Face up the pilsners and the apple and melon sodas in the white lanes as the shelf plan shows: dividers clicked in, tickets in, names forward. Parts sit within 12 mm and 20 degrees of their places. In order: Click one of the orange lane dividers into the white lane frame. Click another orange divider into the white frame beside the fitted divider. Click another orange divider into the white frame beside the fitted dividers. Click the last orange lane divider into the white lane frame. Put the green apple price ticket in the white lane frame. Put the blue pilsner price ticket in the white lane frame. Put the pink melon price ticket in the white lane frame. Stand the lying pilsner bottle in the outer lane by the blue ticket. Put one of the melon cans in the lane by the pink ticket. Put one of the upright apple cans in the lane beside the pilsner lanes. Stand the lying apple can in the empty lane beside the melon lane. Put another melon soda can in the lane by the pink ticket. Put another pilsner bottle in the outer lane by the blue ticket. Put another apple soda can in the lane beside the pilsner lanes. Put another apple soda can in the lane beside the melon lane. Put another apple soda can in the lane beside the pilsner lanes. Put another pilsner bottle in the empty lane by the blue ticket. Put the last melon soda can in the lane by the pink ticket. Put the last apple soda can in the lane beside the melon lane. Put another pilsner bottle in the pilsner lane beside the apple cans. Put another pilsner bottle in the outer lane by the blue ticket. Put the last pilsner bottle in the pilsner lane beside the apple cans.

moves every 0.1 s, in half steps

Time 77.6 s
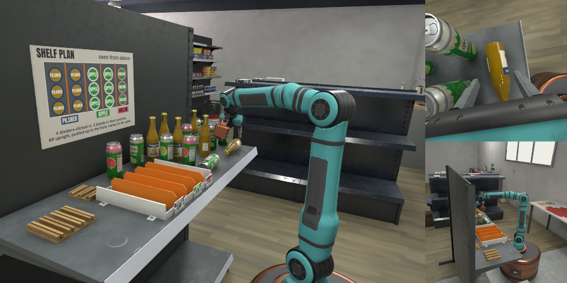C515 R528593622512591539594502465075

hold
hold
R506534499503502505500
R510570502504502509500
R510592500504502509500
R506582499501500504492
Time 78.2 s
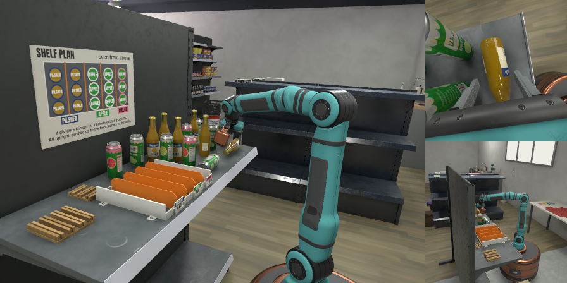C515 R529603622509591540593507464075

R503554496
R500524498
hold
R500496498502500502478
hold
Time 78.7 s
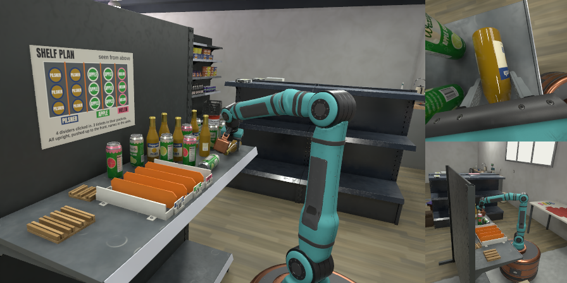C515 R529610622508591540593507465055

R502496498500500500500
hold
R500496498500500500490
hold
R501492496
R500474492
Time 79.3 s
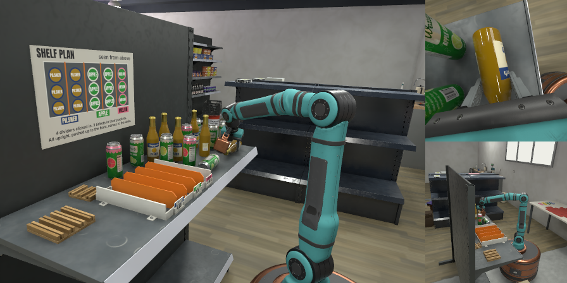C515 R529610622508591540593507465055

R495450483498500502500
R484426456491500504500
R471416423482500507500
R459418392474500509500
R452426376471500510500
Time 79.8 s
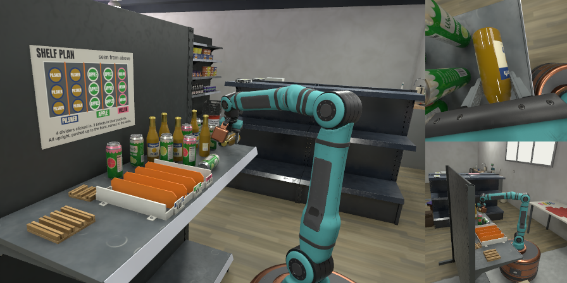C515 R525597610505595531593507464055

R448436367469498510500
R446442364467498512500
R446444363465498511500
R446446363465500511500
R446448363467500512500
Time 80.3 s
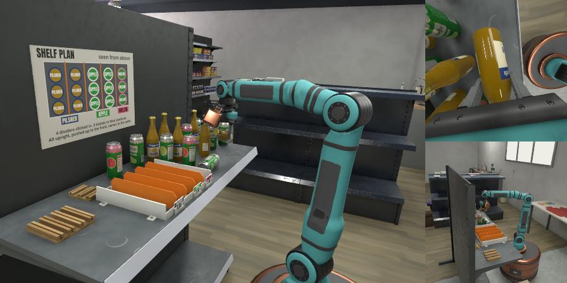C515 R513584580496600506593506463055

R445448360467500514500
R445454358465498513500
R446460356465498513500
R444470356465498513500
R444476354464500515500
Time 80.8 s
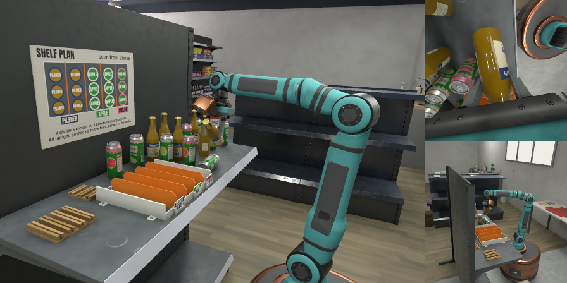C515 R500575548487597479592504462055

R444482354462500515500
R444486354463498513500
R444488356463498513500
R444488356462498515500
R446490356462500515500
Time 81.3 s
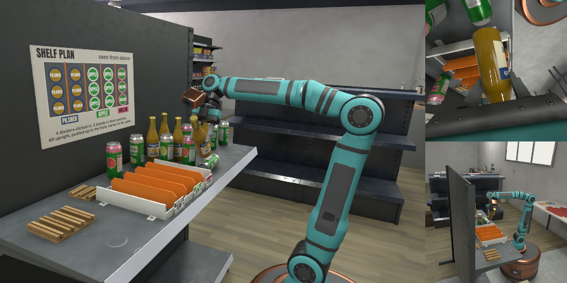C515 R487573515478585453592503461055

R446490356462500515500
R446492356465500513500
R446494356465500513500
R445496358462500515500
R445498358462500515500
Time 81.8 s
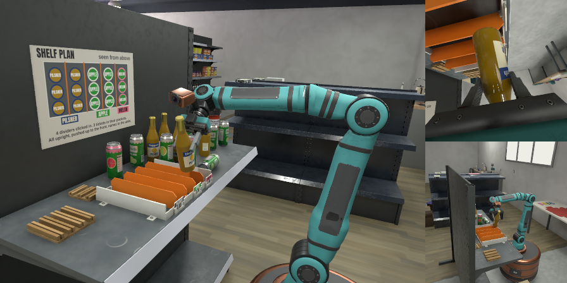C515 R474572482470566432592502461055

R446500363462500515500
R448500365465500513500
R456500383469500512500
R466498405476500509500
R481498445485500505500
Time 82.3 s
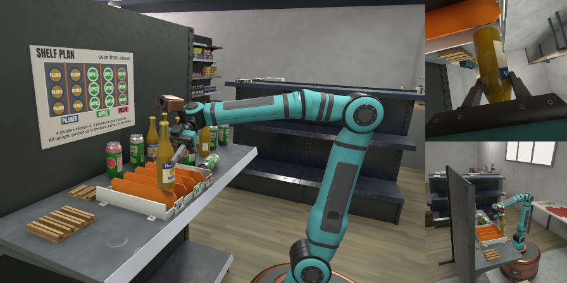C515 R463573454465544417592501461055

R493496476491500502500
hold
hold
R502498500
hold
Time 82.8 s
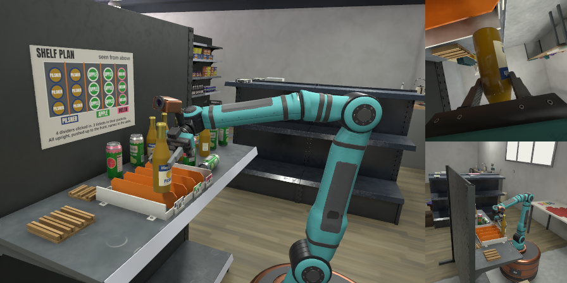C515 R462573451465541416592500461055

hold
hold
R504496503
hold
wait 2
R506518499500498502500
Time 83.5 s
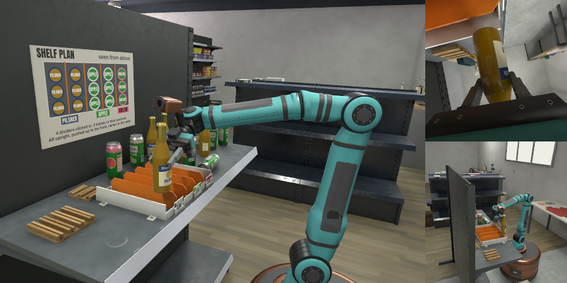C515 R462573451465541416592500461055

R509542498500496502500
R511568498
R508576500500496500500
R506570499
R504554501
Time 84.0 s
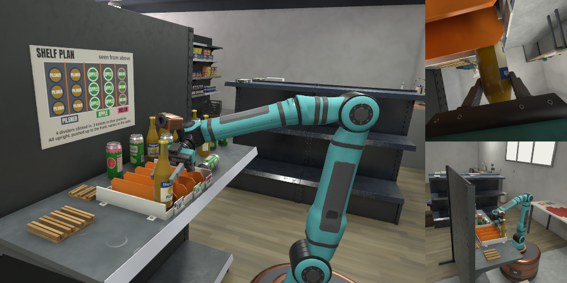C515 R463587450467541415593501464055

R502532500
R504516501
R502504500
hold
hold
R502496500500500500500
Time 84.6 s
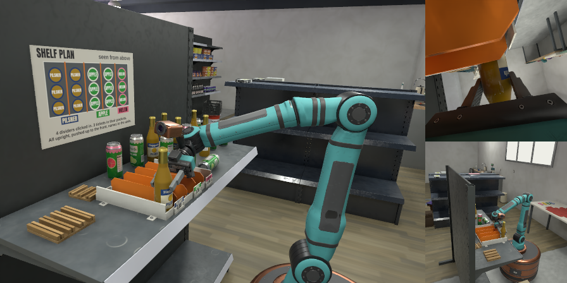C515 R463592450467542415593500464055

hold
hold
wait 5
R502498500500500500510
R502498500498500500507
R502500500498500502500
